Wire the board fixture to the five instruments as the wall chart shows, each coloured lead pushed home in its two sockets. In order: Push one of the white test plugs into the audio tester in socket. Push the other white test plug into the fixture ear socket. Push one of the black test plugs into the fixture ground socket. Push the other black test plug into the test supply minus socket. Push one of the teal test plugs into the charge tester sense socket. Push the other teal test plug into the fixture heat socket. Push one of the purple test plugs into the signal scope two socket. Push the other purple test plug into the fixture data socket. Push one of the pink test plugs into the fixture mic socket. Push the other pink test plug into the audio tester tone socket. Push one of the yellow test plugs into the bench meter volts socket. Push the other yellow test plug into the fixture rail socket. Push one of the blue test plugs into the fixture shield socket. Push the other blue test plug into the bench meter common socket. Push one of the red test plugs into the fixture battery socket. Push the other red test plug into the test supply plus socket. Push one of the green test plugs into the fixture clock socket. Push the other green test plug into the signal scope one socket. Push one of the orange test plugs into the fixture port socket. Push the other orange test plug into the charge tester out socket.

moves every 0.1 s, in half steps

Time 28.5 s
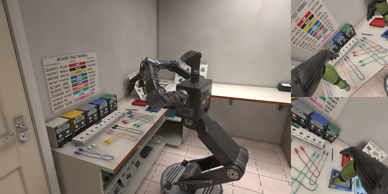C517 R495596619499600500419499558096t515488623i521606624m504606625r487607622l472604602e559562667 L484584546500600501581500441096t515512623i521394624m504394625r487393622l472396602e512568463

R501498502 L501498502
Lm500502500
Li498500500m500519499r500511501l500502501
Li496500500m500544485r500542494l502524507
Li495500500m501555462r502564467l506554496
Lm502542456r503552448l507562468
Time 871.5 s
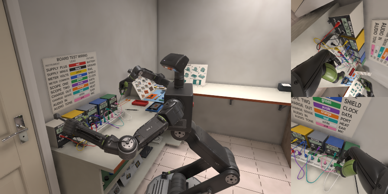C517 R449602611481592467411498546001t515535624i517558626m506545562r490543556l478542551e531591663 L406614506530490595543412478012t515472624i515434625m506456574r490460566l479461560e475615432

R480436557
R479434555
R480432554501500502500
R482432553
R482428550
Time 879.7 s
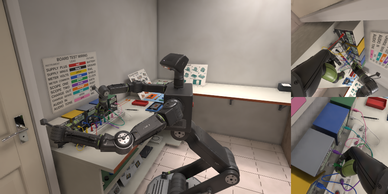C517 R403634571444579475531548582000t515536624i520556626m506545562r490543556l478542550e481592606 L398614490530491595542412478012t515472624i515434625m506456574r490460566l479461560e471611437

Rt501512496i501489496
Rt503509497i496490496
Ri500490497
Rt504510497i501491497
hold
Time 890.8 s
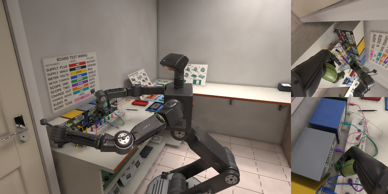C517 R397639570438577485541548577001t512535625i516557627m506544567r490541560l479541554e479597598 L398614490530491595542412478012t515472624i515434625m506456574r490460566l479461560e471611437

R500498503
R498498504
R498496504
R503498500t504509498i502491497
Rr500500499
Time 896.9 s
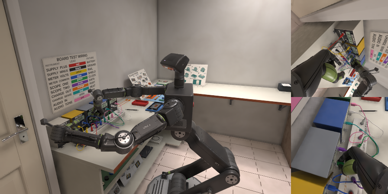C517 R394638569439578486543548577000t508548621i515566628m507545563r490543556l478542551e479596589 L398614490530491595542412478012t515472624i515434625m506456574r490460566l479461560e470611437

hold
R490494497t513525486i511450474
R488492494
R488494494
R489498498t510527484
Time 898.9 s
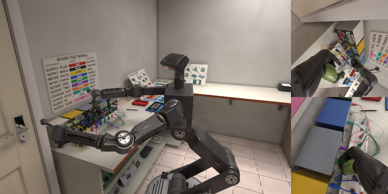C517 R392638568439578486543547577000t508550619i514569628m507545563r490543556l478542551e479595584 L398614490530491595542412478012t515472624i515434625m506456574r490460566l479461560e470611437

R494494502
R494492502
R494488502
R492488499
R492490496
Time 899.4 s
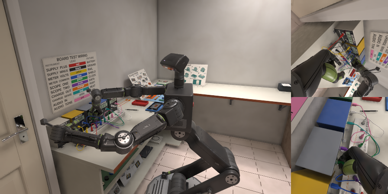C517 R391637569439578486543548577000t508551619i514570628m507545563r490543556l478542551e479594584 L398614490530491595542412478012t515472624i515434625m506456574r490460566l479461560e470611437

R494492495
hold
hold
hold
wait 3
R496496501
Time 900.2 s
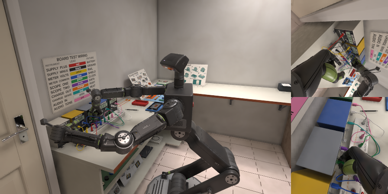C517 R391637569439578486543547577000t508551619i514570628m507545563r490543556l478542551e479594583 L398614490530491595542412478012t515472624i515434625m506456574r490460566l479461560e470611437

R495496504
R495496504
hold
hold
R500496503t511520489i510451477m500500501r500500501l500500501
R504498502t508504498i506467488m500500502r500499502l500500503
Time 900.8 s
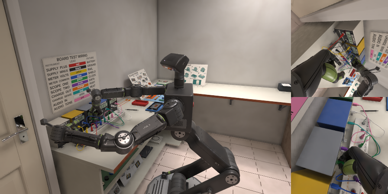C517 R391637569439578486542548577000t508550619i514569628m507545563r490543556l478542551e479595585 L398614490530491595542412478012t515472624i515434625m506456574r490460566l479461560e470611437

R507498502t507485504i502488496m500500506r500498505l501498506
R507496502t506480504i501498497m500499507r500498508l501498507
R506494498t506481503r500499507
R505492496l501499503
Rt503491501m500500502r500500502
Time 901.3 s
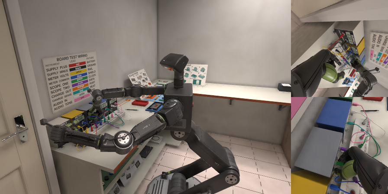C517 R392638569438577485541548577013t514528624i515568625m507544570r490540565l479539559e479595589 L398614490530491595542412478012t515472624i515434625m506456574r490460566l479461560e471611437

Ri500497499m500500502
Ri500496499
Rt502498501m499500502
Rt502499501i500495499
Rt502500501m500500502
Rt502501500i501494499
R504494502t501501500i501498500m500500501 L502496499
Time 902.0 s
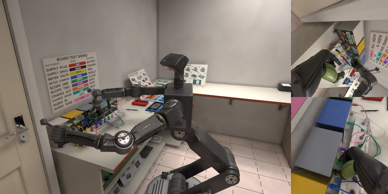C517 R392638569438577485541548577016t515525625i515568625m506544574r490540566l479539559e479595589 L398614490530491595542412478012t515472624i515434625m506456574r490460566l479461560e471611437

R512476503t501510498i502491498m500500499r500500499 L498496484
R520452507500500500500t502521494i503481494m500500497r500500497l500500498 L494494472
R527434510503496498500t503531488i505470488l500500497e503452528 L495490469498502504500
R529428516506490495500t502524490i503479491m500500497r500500497l501500497 L497488475493504508500
R521444515513480491500t498487504i498512505m500500502r500500502l500500502 L497490490485506516500
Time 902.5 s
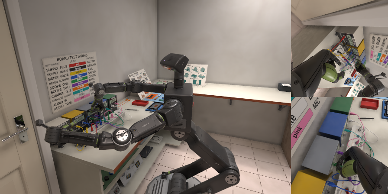C517 R397625571439578485539546580000t517543620i517552620m506544571r490540563l479539557e479587596 L396613483532494595544413479012t515472624i515434625m506456574r490460566l479461560e468607439

R512466509522470486500r500500502l500500502 L500492503479508523500
R506478505525466484500t499486504i498512504 L502492509477508527500
R505480506525468484500m500500502r500500502l500500501 L505490511477510527500
R506478508525468487500t500498500 L506490515476510525500
R508480507527466485500 L507490520476510525500
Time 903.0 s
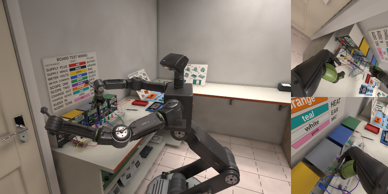C517 R399618573456589488517521596011t515529624i515565625m507544574r490540566l479539559e480582594 L396612485539521590563422491012t515472624i515434625m506456574r490460566l479461560e468603438

R505482506525466484500 L508490521477510527500
R504486505525468484500 L508490521479508525500
R504486505525468484500 L509490523479508525500
R502486503525466484500 L512492526479510525500
R501488504525466484500 L511492529481510524500
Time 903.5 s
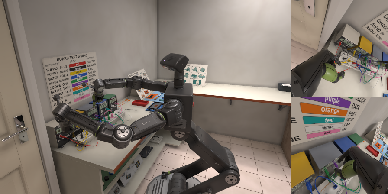C517 R400615574473596500487497599010t515529624i515565625m507544575r490540566l479539560e480579591 L397611490538548579580439499012t515472624i515434625m506456574r490460566l479461560e469602436

R502490506525468484500 L511492529481508521500
R502490506525468484500 L511492529483508520500
R502490503525468484500 L511492532484508522500e504492495
R502492503524468482500 L511494532484506522500
R502494503524468482500 L512494531484506519500
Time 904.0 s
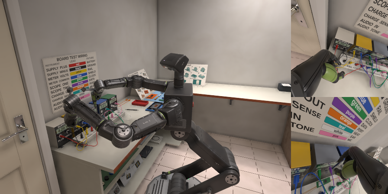C517 R400613576487598517455479587010t515529624i515565625m507544575r490540566l479539560e481577590 L400611498531568567591458501012t515472624i515434625m506456574r490460566l479461560e470600434

R501496504526468481500 L514494532486506518500
R501494504526468481500 L512494533486506518500
R501494502524470482500e499510498 L511496532487506517500
R502496503524470482500 L512494531489506515500
R502500503525468479500 L512494531489506515500
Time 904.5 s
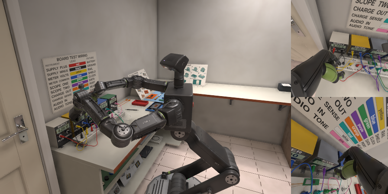C517 R400612577497592538428471563010t515529624i515565625m507544575r490540566l479539560e481578591 L402610505523580556596473500012t515472624i515434625m506456574r490460566l479461560e470600435

R501496504523470481500e499506506 L511494529491504514500
R501498502517476485500 L510496520493502510500
R504500502508486491500 L507498512495502506500
R503498500505494496500
hold
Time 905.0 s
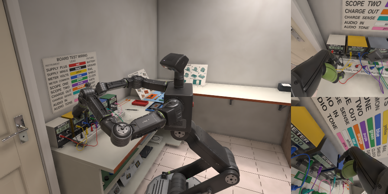C517 R400612578500586550414474544011t515529624i515565625m507544575r490540566l479539560e481578592 L403610510517585550598481498012t515472624i515434625m506456574r490460566l479461560e469599436

hold
hold
hold
B501494496
B503484488
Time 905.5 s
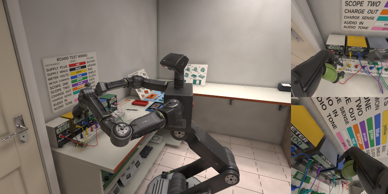C517 R400611580500586551415473545011t515529624i515565625m507544575r490540566l479539560e481578593 L403610512518584551598481497012t515472624i515434625m506456574r490460566l479461560e469599437

B504473479
B505462471
B507452465
B508445460
B508440455
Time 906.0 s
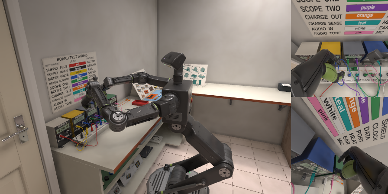C517 R410612625507586550421474556011t515529624i515565625m507544575r490540566l479539560e491578624 L405610557524585547597481485012t515472624i515434625m506456574r490460566l479461560e461599470

B508437453
B508436452
B508437452
B508440454
B508444458
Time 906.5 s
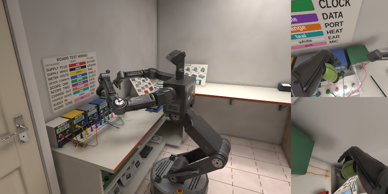C517 R434612684515586548433474569011t515529624i515565625m507544575r490540566l479539560e513578668 L417610618532585542593481468012t515472624i515434625m506456574r490460566l479461560e456599522

B507451464
B505460470
B504470477
B503481485
B502492494
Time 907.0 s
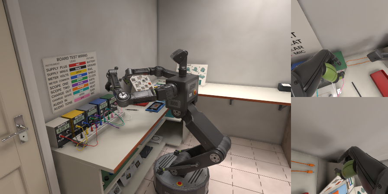C517 R451612712520587546439474575011t515529624i515565625m507544575r490540566l479539560e530578692 L427610648535585539589481460012t515472624i515434625m506456574r490460566l479461560e458599553

R499498496
hold
hold
hold
hold
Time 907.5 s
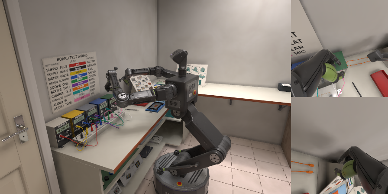C517 R450612711520586547439474575011t515529624i515565625m507544575r490540566l479539560e530578692 L426610647536585539589481460012t515472624i515434625m506456574r490460566l479461560e458599553

hold
hold
hold
R506504505504494495500 L505502511500500503500
R509510513506486488500e505512516 L509506526499502506500
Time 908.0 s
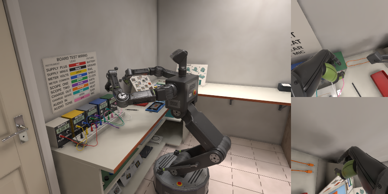C517 R450612711520585548437474573011t515529624i515565625m507544575r490540566l479539560e530578693 L426611648535585539590482460012t515472624i515434625m506456574r490460566l479461560e458600554

R512522523509478481500e511520529 L512512543499502508500
R514532529509472476500e514532537 L513518558498502511500
R516544528511470475500e516538538 L516522565499502513500
R517552527511470475500 L515524568499500513500
R514564522511472477500 L515526571500500510500
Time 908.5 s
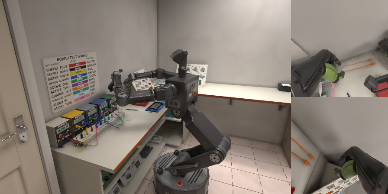C517 R454624720525574563415486550011t515529624i515565625m507544575r490540566l479539560e534586703 L430617665526589538590491458012t515472624i515434625m506456574r490460566l479461560e456602565

R512572516507476480500 L515526568499500508500
R510562510503486488500 L512518551500500507500
R506540505 L508510531501500504500
R503516500 L505502514
hold
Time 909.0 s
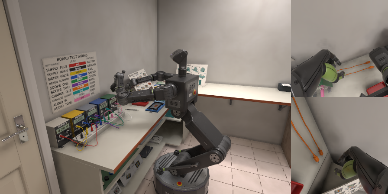C517 R455636722525570567410491542011t515529624i515565625m507544575r490540566l479539560e536592706 L432621675523590538590495458012t515472624i515434625m506456574r490460566l479461560e456603574

hold
R503498500
L503498500
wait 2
R501510494
R498522487501502502500
R493534480501506502500
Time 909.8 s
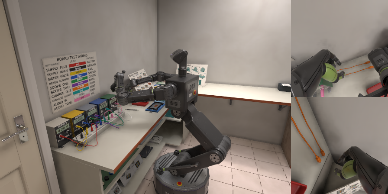C517 R454639720525570567410491543011t515529624i515565625m507544575r490540566l479539560e535594705 L432621675523590538590495458012t515472624i515434625m506456574r490460566l479461560e456603574

R489542475500508500500
R490548473500508500500e476550458
R493550478500506500500e482560461
R498540487500504500500e494544475
R499522496
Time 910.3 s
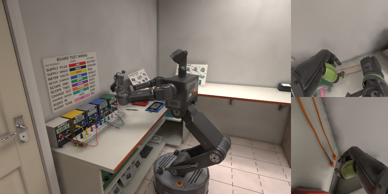C517 R452651715529570565413491549011t515529624i515565625m507544575r490540566l479539560e531606696 L431621675523590538590495458012t515472624i515434625m506456574r490460566l479461560e456603574

R503508500
hold
R503500500
hold
hold
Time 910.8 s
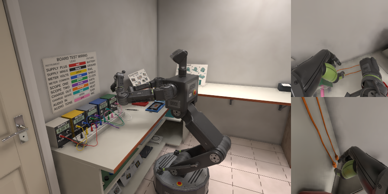C517 R451653715529570565413491549011t515529624i515565625m507544575r490540566l479539560e531607695 L432621675523590538590495458012t515472624i515434625m506456574r490460566l479461560e456603574

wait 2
R502500503
R504504505
R502506503
R503506500e501516494
R503506500e501520494
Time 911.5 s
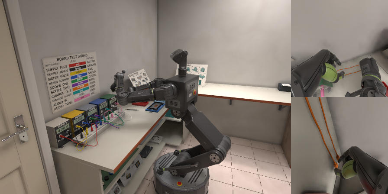C517 R451655715529570565413491549011t515529624i515565625m507544575r490540566l479539560e531608695 L432621675523590538590495458012t515472624i515434625m506456574r490460566l479461560e456603574

R503508500
R503508500
R503506500
R503508500
R503498500t503500501
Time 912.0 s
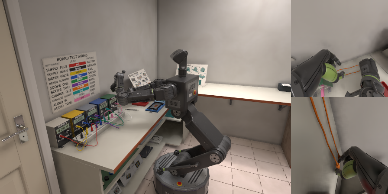C517 R451656715529570565413491549010t512529624i515565625m507544575r490540566l479539560e531610694 L432621675523590538590495458012t515472624i515434625m506456574r490460566l479461560e456603574

R504496502
Rt504499501
Rt504500500
hold
Rt504499500
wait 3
Rt504499501
hold
R503500500t505499501
hold
Rt502506500i500495500
Rt501506500
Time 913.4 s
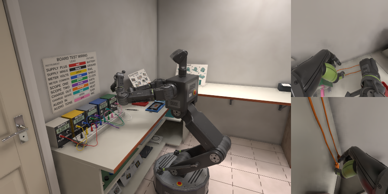C517 R451656715529570565413491549010t515529625i515565625m507544575r490540566l479539560e531610695 L432621675523590538590495458012t515472624i515434625m506456574r490460566l479461560e456603574

Rt501507499
Rt501507499i501495500
Rt501506500i500495500
Rt501500500i500498500
Rt502506498i501493498m500500499r500500499l500500499
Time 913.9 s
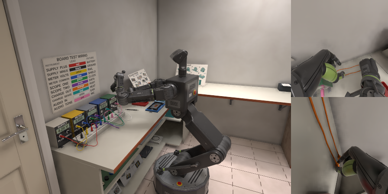C517 R451656715529570565413491549001t513535625i516559626m507544574r490540566l479539560e531610695 L432621675523590538590495458012t515472624i515434625m506456574r490460566l479461560e456603574

Rt503512495i503487495m500500497r500500497l501500497
Ri502489496
R503498500t502507498i501494498m500500497r500500497
Rt502508498i501492497m500500497r500500497l501500497
Rt502506498i501493497m500500497
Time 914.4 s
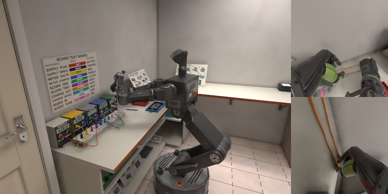C517 R451656715529570565413491549000t514536624i516558626m507544570r490540562l479539555e531610695 L432621675523590538590495458012t515472624i515434625m506456574r490460566l479461560e456603574

Rm500500497r500500497
Rm500500497r500500497l500501498
Rm500500497r500501498
R504492499 L504498505t501501500
R509472498m500500497r500501499l500501499 L507502517t501495499i501505499m500500499l500499499
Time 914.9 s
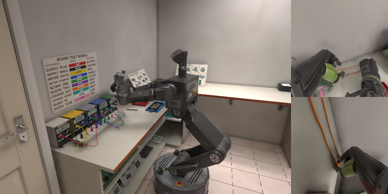C517 R452655715529570565413491549001t515535624i516558625m507544566r491540559l479540553e531610695 L432621676523590538590495458013t515473624i515434625m506456574r490460566l479461560e456603575

R519450499501498502500 L513508538500500503500t500501500i500499500m501500500
R542432494501496502500 L519516563499500506500t501494499i501506499m500500499r500500499
R568426488500496500500t501508498m500501499r499501499l500501499 L522522581499500506500t501488497i501512496m500500497r500500497l500500497
R587434483499496498500t501510497i501492497 L523526585501500504500t501482495i502518494
R596448479499496498500t501511497i501490497r499501499e543474558 L522530581501500504500t499504501i499495501m500500501r500500501l500500501
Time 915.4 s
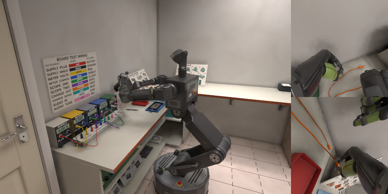C517 R467638712526570566411490545001t515536624i516558625m507545564r490541557l479542552e539604709 L436627695520591537590498457000t516459621i517448621m506456571r490460563l479461557e459605590

R601458476t502512496i502488496m500500499r500501499 L520536572501498504500t499511503i498488504l500500502
R601466476499498498500t502514495i502486495 L518542566501498504500e523510558
R597474476499498498500t502515495i502485495r500501499l500500499e538470539 L515554558499500506500m500500501l500500501e525514554
R583482481500498497500i502485494r500501499e528446529 L513560548i500499500r500500501e524520542
R549490489e516458515 L508554528502498503500
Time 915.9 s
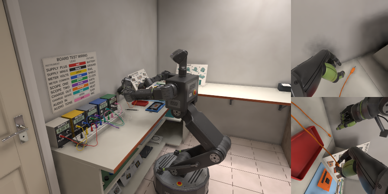C517 R492631706523570567410490541000t514536624i516558625m507545563r490543556l478542551e550595721 L441642711516592537590501457011t515471624i515436625m506456574r490460566l478461559e465609605

L503538510
Rt502513496i502488496 L501518502501500502500
Rt502508498i501493498
Rt502506498i501494498
Rm500500501l500500501
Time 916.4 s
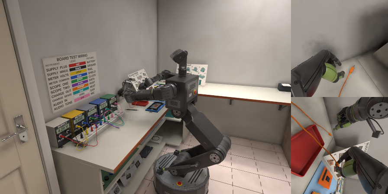C517 R492631705524570567410491542001t515536624i516558625m507545563r490543556l478542551e551593721 L441646712516591538590502457011t515471624i515436625m506456574r490460566l478461559e466611606

Rt501507498r500500501
hold
hold
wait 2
L500498497
R500498497
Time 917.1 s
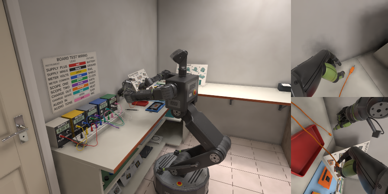C517 R492631705524570567410491542001t515536624i516558625m507545563r490543557l478542552e551593721 L441646712515591538591502458011t515471624i515436625m506456574r490460566l478461559e466611606

L500498497
hold
hold
R502498499498500501500 L503498498500498500500
R506496498493498508500e513490511 L504498499500494500500e502500503
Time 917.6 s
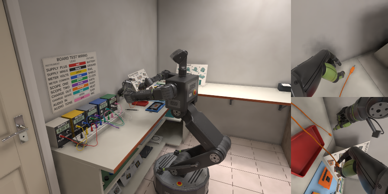C517 R492631705523571566410491542001t515536624i516558625m507545563r490543557l478542552e551593721 L441646712515591538591502459011t515471624i515436625m506456574r490460566l478461559e466612606

R509496498485496513500e528478522 L507500500500486500500
R513494501475492521500e548472532 L514498502502478499500
R517494500469490525500e564486540 L517500503502472499500
R519494499465490526500t500508498i501493498l501500500e571508542 L517500500500470500500
R516494498463490527500t500507498e577520540 L516498501500468500500
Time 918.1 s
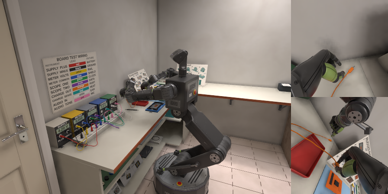C517 R495631704501589546410482538001t514536624i516558625m507545563r490543557l478542552e564590730 L444645712506591542598502481011t515471624i515436625m506456574r490460566l478461559e468612609

R516496498464490529500e582532537 L516502501502468499500
R519500499466490528500 L517508500502470499500
R517494500466490528500 L516498501501474502500
R514496499467490526500t501508497i501491497r500500499 L513500501500480500500
R512498499475492521500t501510497i502490497 L510498500500488500500
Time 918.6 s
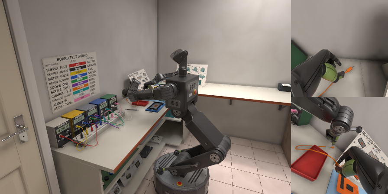C517 R498631703474595515412470537001t514536624i516558625m507545563r490543557l478542552e587598737 L447647713496590543600502505011t515471624i515436625m506456574r490460566l478461559e472613615

R506500498484496512500t501508497i502491497m500500499 L506498498
R502498496492498506500t501506498i501493498 L502500499
R500498497m499500500
L500498497
Rm500500501
hold
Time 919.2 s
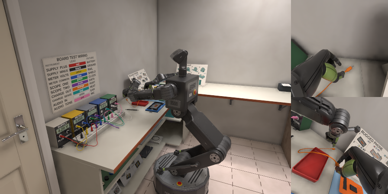C517 R498631703470595510413469538001t514536624i516558625m507545563r490543556l479542551e593600738 L448647713496590543600502506011t515471624i515436625m506456574r490460566l478461559e473613616

hold
hold
L499502508
L499508518500498500500
L498516528502494499500
L496522532502492499500e531492539
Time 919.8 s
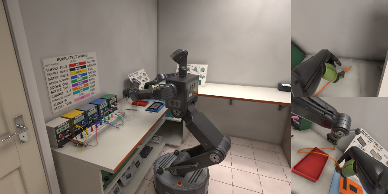C517 R498631703470595510413469538001t514536624i516558625m507545564r490543556l479542551e593600738 L447649717495590543600502508011t515471624i515436625m506456574r490460566l478461559e476613620

L498520521e521490529
L499514506e507494510
L499508498
hold
hold
